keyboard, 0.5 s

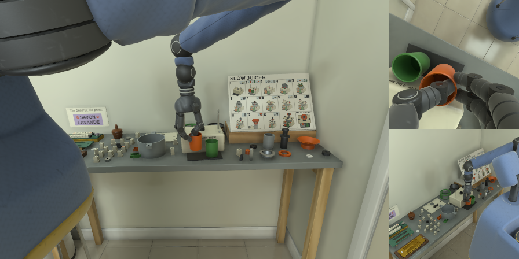R -31 318 825, 2 100 1, -93 2 -37, 0, tips 0 -8 176, 15 7 177, -15 10 177. Base. Camera 426, -1 33 94, 100 4 0

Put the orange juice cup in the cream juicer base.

> f10 s1 thumb 0 -4 2 index 0 4 3 middle 0 3 2
